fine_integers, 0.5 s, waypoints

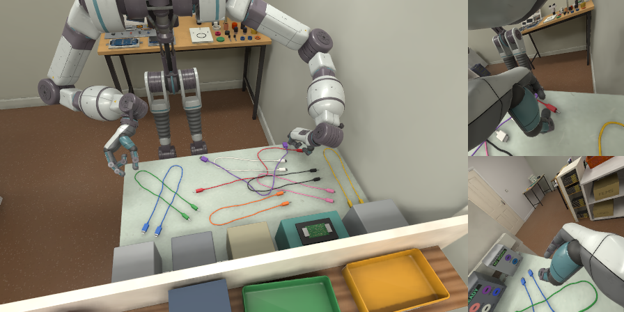R 508 -194 138, 82 32 -47, 26 -95 -18, 16, tips 21 32 153, 23 83 155, 8 54 93. L 434 534 26, -10 14 -98, 84 54 0, 14, tips 24 -34 133, 26 -83 135, 8 -54 93. Base. Camera 1180 28 943, -63 17 -76, 21 98 4
50804,-19415,13826,-24605,-1978,-14216,1601,2121,3234,15275,2295,8305,15467,842,5445,9297,43361,53387,2628,-14270,-26199,-1207,1427,2439,-3388,13297,2576,-8301,13493,805,-5409,9267,0,0,0

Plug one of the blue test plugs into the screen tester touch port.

50803,-19415,13724,-24610,-1977,-14200,1636,2109,3247,15274,2211,8331,15475,834,5439,9301,50713,34324,5084,-12313,-27458,-695,1456,2415,-3314,13281,2570,-8309,13498,800,-5415,9283,-16,4,-1
